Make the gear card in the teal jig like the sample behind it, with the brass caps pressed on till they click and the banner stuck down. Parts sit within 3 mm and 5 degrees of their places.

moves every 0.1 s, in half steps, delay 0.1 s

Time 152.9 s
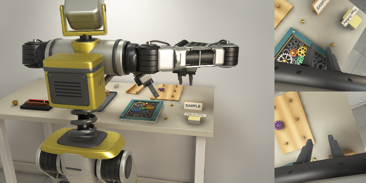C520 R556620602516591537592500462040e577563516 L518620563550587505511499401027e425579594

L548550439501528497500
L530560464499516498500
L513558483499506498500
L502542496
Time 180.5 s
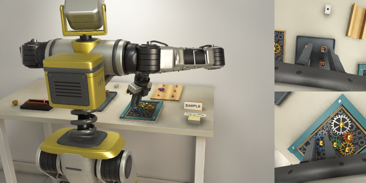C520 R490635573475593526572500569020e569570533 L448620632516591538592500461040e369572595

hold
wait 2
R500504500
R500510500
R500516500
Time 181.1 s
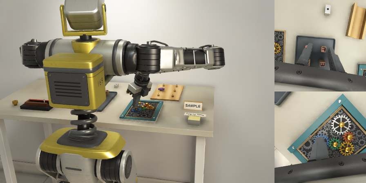C520 R490635573475593526572500569000e569570533 L448620632516591538592500461040e369572595

R498522501
R498530501e497506506
R498534501e495508507
Re496516505
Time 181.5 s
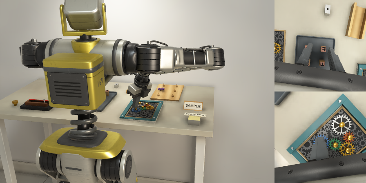C520 R490636574475593527572499570000e569570533 L448619632516591538592500461040e369571595

R500534500
hold
hold
R500514500
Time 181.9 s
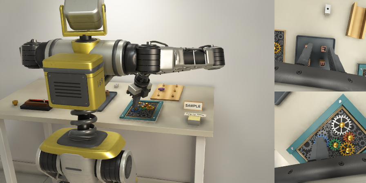C520 R490636574475593527572499570000e569570533 L448620632516591538592500461040e369572595

R502496499
R506484499497502499500
R514476501500506500540
R538468506496514498540
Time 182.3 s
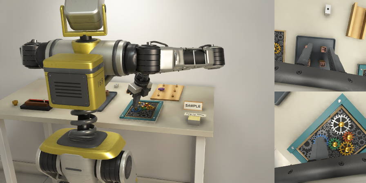C520 R490634574476594525572500569000e570569533 L448620632516591537592500461040e369572595

R561464506493524495540
R576474504491532493540
R585490499490536494540e521478448
R588498495490536494540
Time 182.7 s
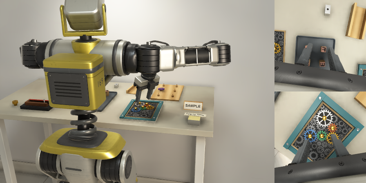C520 R502628574483595525583500556067e574564526 L448620632516591538592500461040e369572595

R586500489490536494500
R586502480488536495500
R584502477488534495500
R582502470488534495500
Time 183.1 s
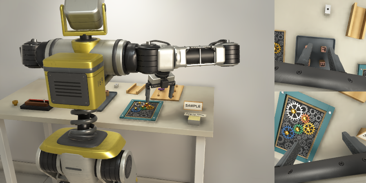C520 R521628572492598520595501531107e578562513 L448620632516591538592500461040e369571595

R578500463488536495500
R575500458487536498500
R572502453488536500500
R567502449488536500500
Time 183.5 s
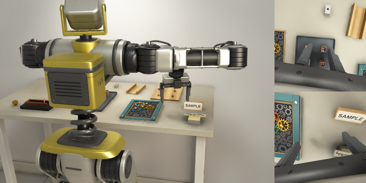C520 R539628565499599512600500505107e579561499 L448620632516591538592500461040e369571595

R563500445487534501500
R557500443488532503500
R550502447489530502500
R532508463493520500500
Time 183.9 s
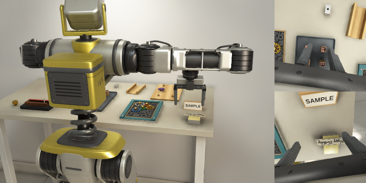C520 R553628553500600503598501479107e578560485 L448620632516591538592500461040e369571595

R517514481496510500500
R507514491
R502512499500502500500
hold
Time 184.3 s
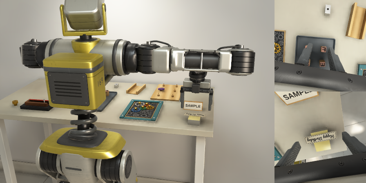C520 R558630548499600500595500469107e577560480 L448620632516591538592500461040e369571595

R500502500
hold
hold
R498502501
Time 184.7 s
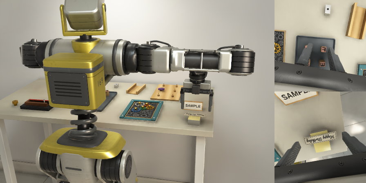C520 R558631548500600500595500468107e577560480 L448620632516591538592500461040e369571595

R497506502
R497518502
R498528501
R500528500
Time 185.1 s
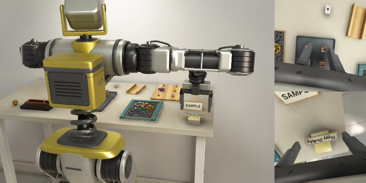C520 R557633548500600500595500469107e577560481 L448620632516591538592500461040e369571595

R502518499
R500508500
hold
hold
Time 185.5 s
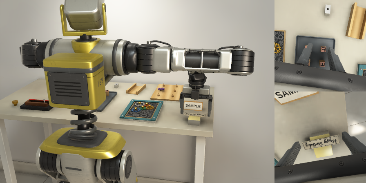C520 R557637548500600500595500469107e578561482 L448620632516591538592500461040e369571595

R500500500500500500482
hold
R500500500
hold
